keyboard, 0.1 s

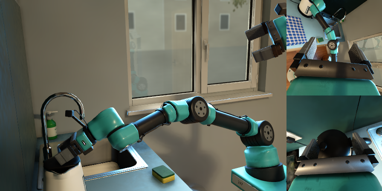R -288 368 823, -84 49 -22, -21 7 98, 94. L 338 28 808, -85 38 36, 8 -59 81, 94. Camera 606, -1 21 98, 100 3 0

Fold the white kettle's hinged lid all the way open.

-
